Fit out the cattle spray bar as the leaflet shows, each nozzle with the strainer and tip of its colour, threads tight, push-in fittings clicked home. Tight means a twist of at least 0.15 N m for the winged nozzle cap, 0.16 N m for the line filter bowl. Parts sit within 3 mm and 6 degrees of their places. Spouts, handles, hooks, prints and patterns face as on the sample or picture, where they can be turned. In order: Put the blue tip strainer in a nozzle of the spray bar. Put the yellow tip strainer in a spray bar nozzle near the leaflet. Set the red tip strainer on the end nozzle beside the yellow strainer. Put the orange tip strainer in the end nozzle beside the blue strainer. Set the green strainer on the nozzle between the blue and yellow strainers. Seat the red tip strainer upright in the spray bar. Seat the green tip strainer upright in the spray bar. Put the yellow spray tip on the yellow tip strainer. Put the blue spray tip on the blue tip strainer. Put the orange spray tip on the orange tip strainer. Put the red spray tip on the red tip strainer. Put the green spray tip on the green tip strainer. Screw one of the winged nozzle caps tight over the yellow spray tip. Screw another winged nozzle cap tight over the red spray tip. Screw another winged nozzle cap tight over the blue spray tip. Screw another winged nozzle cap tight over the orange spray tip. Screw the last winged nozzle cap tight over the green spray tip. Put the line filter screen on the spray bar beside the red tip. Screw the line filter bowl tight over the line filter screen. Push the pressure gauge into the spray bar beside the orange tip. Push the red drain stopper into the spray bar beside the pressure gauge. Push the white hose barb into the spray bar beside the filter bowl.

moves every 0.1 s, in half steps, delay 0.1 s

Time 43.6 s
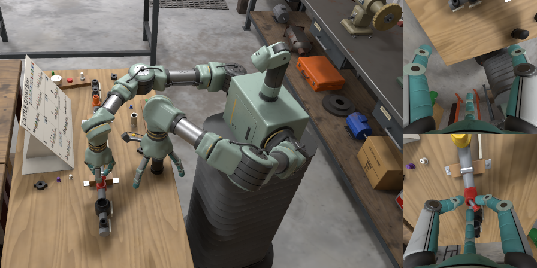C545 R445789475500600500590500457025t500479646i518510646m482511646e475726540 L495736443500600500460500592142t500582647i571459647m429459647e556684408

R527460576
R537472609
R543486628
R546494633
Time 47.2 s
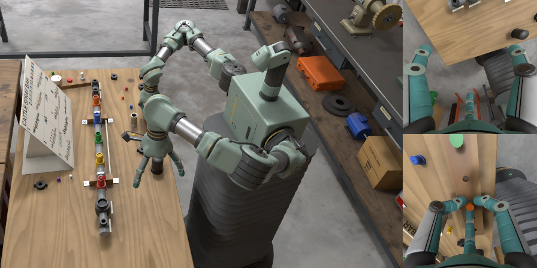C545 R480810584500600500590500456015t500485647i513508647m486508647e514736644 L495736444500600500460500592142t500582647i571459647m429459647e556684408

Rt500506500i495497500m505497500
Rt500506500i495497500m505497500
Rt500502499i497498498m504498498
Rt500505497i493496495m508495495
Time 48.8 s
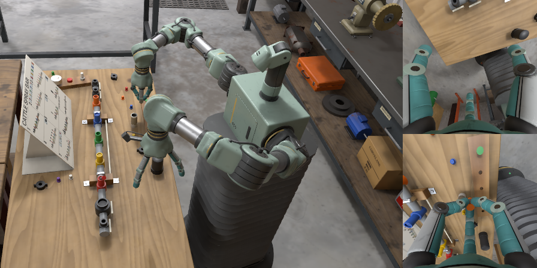C545 R468787585500600500590500456005t500490646i509505646m490506647e511731642 L495736444500600500460500592142t500582647i571459647m429459647e556684408

R383466508m509496495
R381476508
R379484507
R379492507500502502500t500506497i490496495m511495494
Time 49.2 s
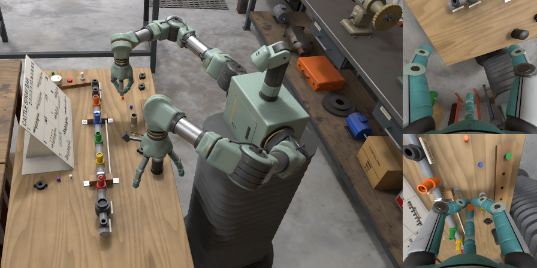C545 R447781586501600500590499456005t500490646i509505646m490506647e501726634 L495736444500600500460500592142t500582647i571459647m429459647e556684408

R379498507t500507496i489495494m512494493
R391506506
R407512505
R441520503t500507497
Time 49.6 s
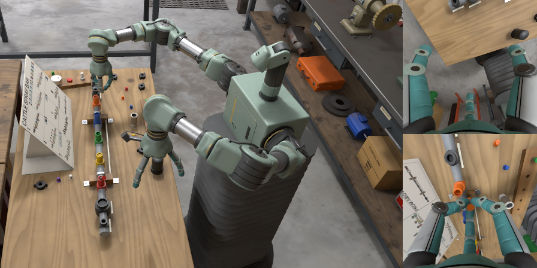C545 R426782587501600500589499455005t500491646i509505646m490506646e490724621 L495736444500600500460500592142t500582647i571459647m429459647e556684408

R474522502
R496516501t500506498i490496495m510495494
Rt500504498i492497496m509496495
hold
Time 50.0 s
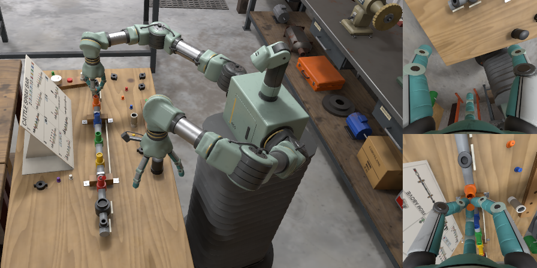C545 R420785587500600500589500455005t500490646i509505646m490506646e485725615 L495736444500600500460500592142t500582647i571459647m429459647e556684407

hold
Rt500505498
hold
hold
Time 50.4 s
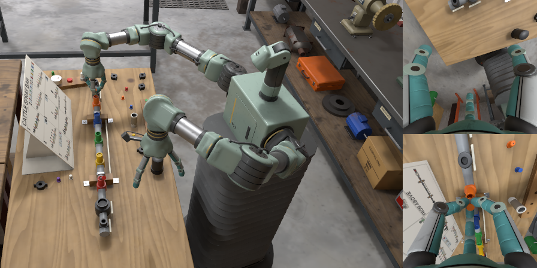C545 R420786587500600500589500455005t500490646i509505646m490506646e485725615 L495736444500600500460500592142t500582647i571459647m429459647e556684407

hold
R505496497
hold
hold
hold
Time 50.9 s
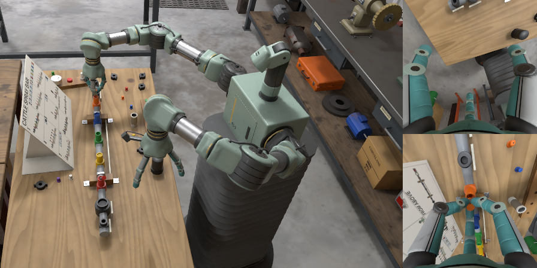C545 R420786587500600500589500455005t500490646i509505646m490506646e485725615 L495736444500600500460500592142t500582647i571459647m429459647e556684408

R506498499
R508502498
R508510500
R506518501
R504522499i491498496m509495495
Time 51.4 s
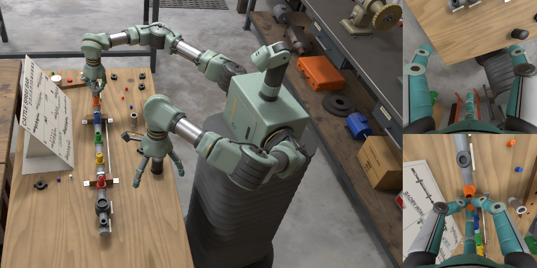C545 R421787587500600500589500455005t500490646i509505646m490506646e486726616 L495736444500600500460500592142t500582647i571459647m429459647e556684408

R502522498
hold
hold
R504498499
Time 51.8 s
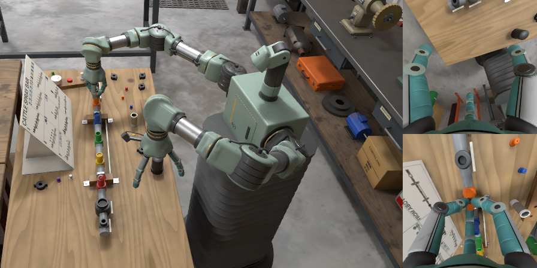C545 R421791587500600500589500455005t500490646i509506646m490506646e486728616 L495736444500600500460500592142t500582647i571459647m429459647e556684408

hold
hold
R504496499t500502499i496499498m505498498
Rt500501500i499500500m501500500
Rt500498500i501501500m499501500
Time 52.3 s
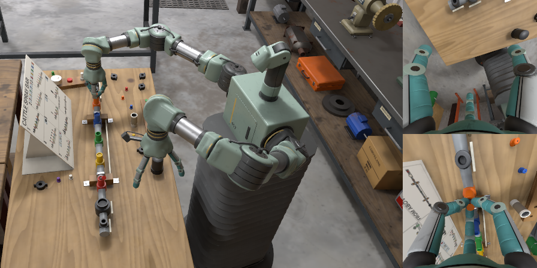C545 R421791587500600500589500455006t500490646i509506646m490506647e486728616 L495736444500600500460500592142t500582647i571459647m429459647e556684407

Rt500497500i502501500m497502500
R503496497t500496500i503502500m496502500
Rt500494500i505503500m495503500
Rt500495500m497502500
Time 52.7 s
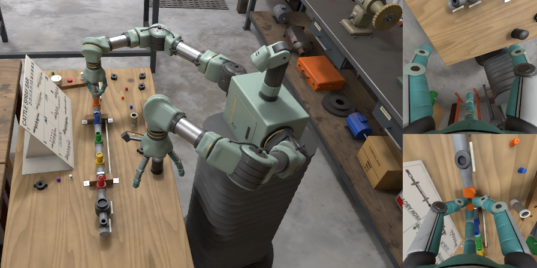C545 R421791587500600500589500455011t500487647i511507647m487507647e486728616 L495736444500600500460500592142t500582647i571459647m429459647e556684408

Rt500496500
hold
R504494499t500496500i503502500m497502500
R504478499
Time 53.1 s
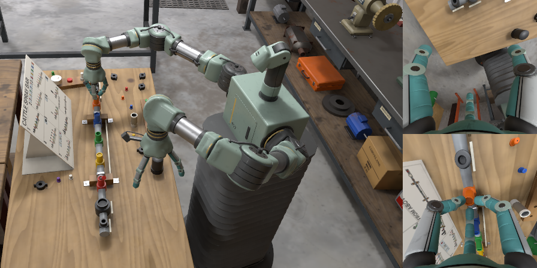C545 R421791587500600500589500455020t500482647i515509647m484509647e486728616 L495736444500600500460500592142t500582647i571459647m429459647e556684408

R509464502
R537454510
R571458523i501500500
R604472534
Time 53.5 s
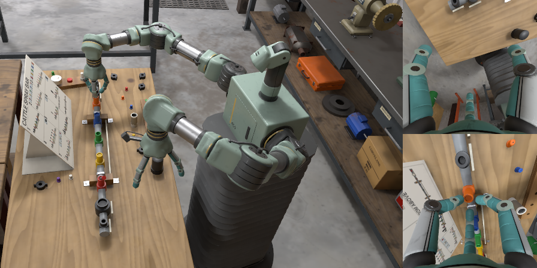C545 R422786587500600500589500455026t500479647i518511647m482511647e487726617 L495736444500600500460500592142t500582647i571459647m429459647e556684408

R620486541500502500500
R629498543
R629502543
R626510541
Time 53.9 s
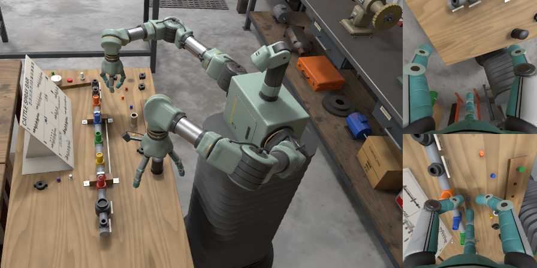C545 R441783594499600500589501454027t500479647i519511647m481511647e501727633 L495736444500600500460500592142t500582647i571459647m429459647e556684407

R626520539
R621536538
R613552536
R589570529
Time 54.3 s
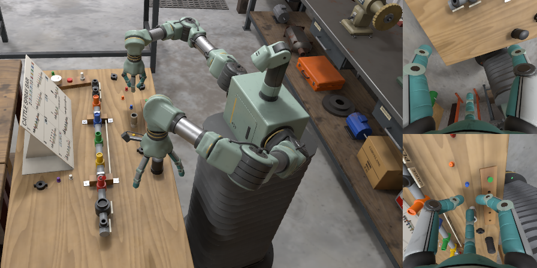C545 R463787602499600500589501454027t500479647i519511647m481511647e518733646 L495736444500600500460500592142t500582647i571459647m429459647e556684408

R562580521
R535570509e524516507
R515550503
R504524499
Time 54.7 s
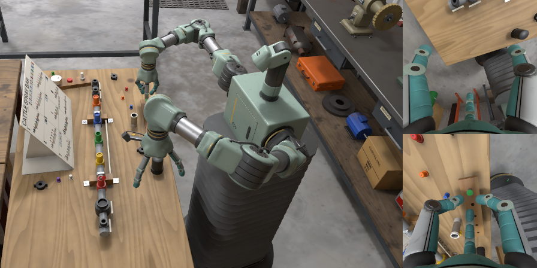C545 R475800606500600500589500454027t500479647i519511647m481511647e529737651 L495736444500600500460500592142t500582647i571459647m429459647e556684408

hold
hold
hold
hold
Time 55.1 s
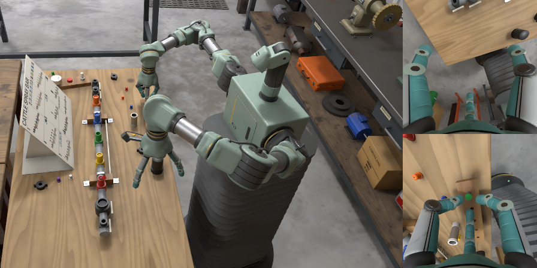C545 R475804606500600500589500454027t500479647i519511647m481511647e529738651 L495736444500600500460500592142t500582647i571459647m429459647e556684408

R501510504
R498522509t500501500i499500500m501499500
R498532509t500504499i495497498m505497498
R499532504t500503500i498499500m502499500
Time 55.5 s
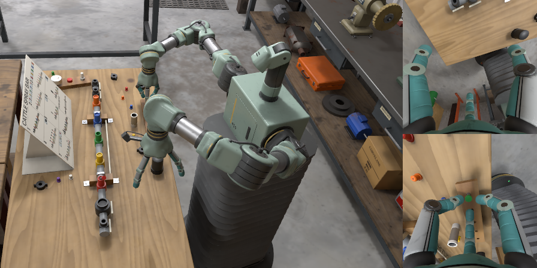C545 R475805607500600500589500454027t500479647i519511647m482511647e529738651 L495736444500600500460500592142t500582647i571459647m429459647e556684408

R502522500t500503499i496497498m504498498
Rt500499500i501500500m499501500
Rt500500501i501500501m500500501
Rt500503501i498499501m501499501
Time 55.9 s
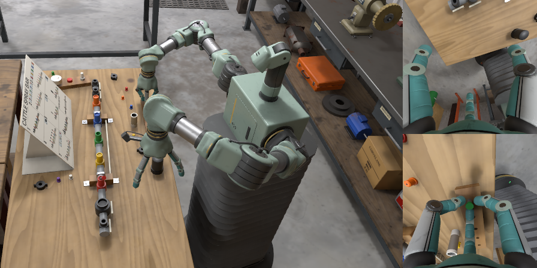C545 R475810608500600500589500454019t500482646i515508645m485509645e529738651 L495736444500600500460500592142t500582647i571459647m429459647e556684408

Rm503498501
Rt500506500i496498500m504497500
Rt500506500i496498500m504497500
Rt500506500i496498500m505497500
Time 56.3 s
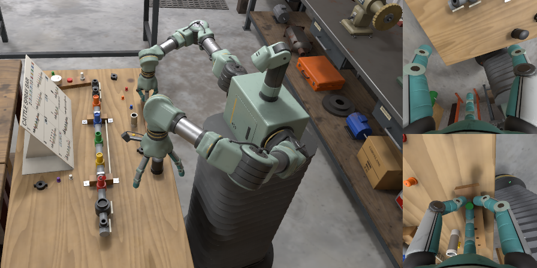C545 R475810608500600500589500454015t500485647i514508647m486508647e529738651 L495736444500600500460500592142t500582647i571459647m429459647e556684408

Rt500506500i495498500m505498500
Rt500501500i495497500m503499500
Rt500503498i496498498m505498497
Rt500506496i492496495m509495494
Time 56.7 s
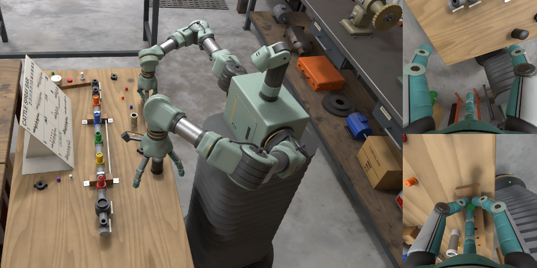C545 R475810608500600500589500454007t500490648i511506648m489506648e529738651 L495736444500600500460500592142t500582647i571459647m429459647e556684408

Rt500510494i489494492m512493492
R502494500t500509495
R502482500m510493494
R502462500
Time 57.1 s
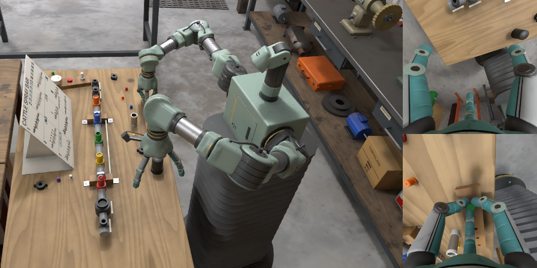C545 R475810608500600500589500454005t500491646i510506646m491506646e529738651 L495736444500600500460500592142t500582647i571459647m429459647e556684408

R498432492i490494494
R491408479
R479400453
R466406430
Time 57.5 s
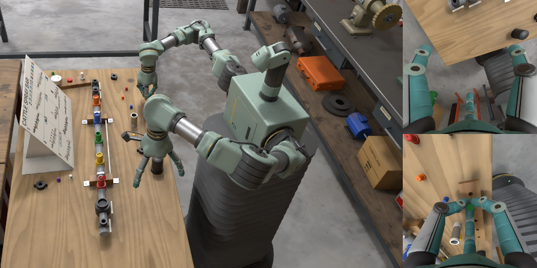C545 R474801607500600500589500454005t500491646i510506646m491505646e529737651 L495736444500600500460500592142t500582647i571459647m429459647e556684408

R455424410
R447440399e397456441 Le496502501
R443456392
R443464390
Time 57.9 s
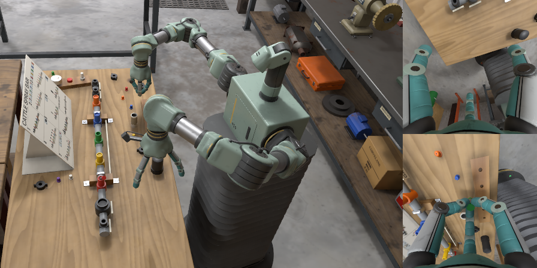C545 R467787593500600500589500454005t500491646i510506646m491505646e515732644 L495736444500600500460500592142t500582647i571459647m429459647e556684408

R444476388
R444482388
R442486386
R442490386
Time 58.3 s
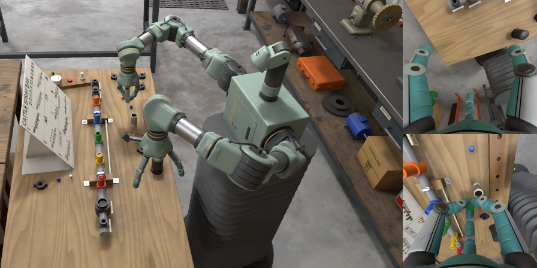C545 R456782573500600500589500454005t500491646i510506646m491505646e497725630 L495736444500600500460500592142t500582647i571459647m429459647e556684408

R441492384
R442496386
R442496386
R442498388
